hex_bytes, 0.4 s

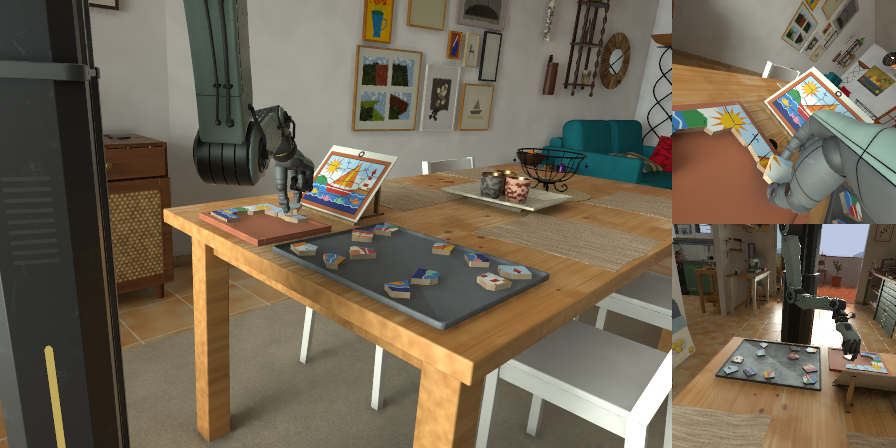R -100 304 1260, 5 99 11, 38 -12 92, 25, tips 20 25 148, 20 85 150, 8 54 76, -14 51 67. Base. Camera 371, 1 27 96, 100 -5 0

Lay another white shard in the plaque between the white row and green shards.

AF286585B7A3766BF5EA5800800800800800800800800800800800800800800800
